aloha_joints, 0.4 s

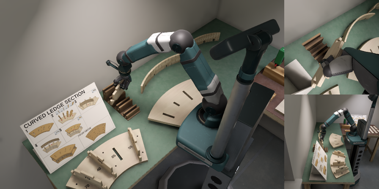R joints -9 29 103 48 99, 556 107 166, 0 60 -80, -1 -80 -60, 0, tips 44 44 78, 19 35 74, 6 36 72. Torso joints 697. Base. Camera -185 860 1322, 41 -52 -75, -79 -61 0
[-0.152, 0.505, 1.796, 0.843, 1.730, 0.00, 0.044, 0.044, 0.078, 0.019, 0.035, 0.074, 0.006, 0.036, 0.072, 0.697, 0.000, 0.000, 0.000]

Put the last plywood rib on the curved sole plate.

[-0.289, 0.404, 2.017, 0.736, 1.551, 0.00, 0.040, 0.046, 0.077, 0.020, 0.035, 0.073, 0.005, 0.036, 0.072, 0.697, 0.000, 0.000, 0.000]
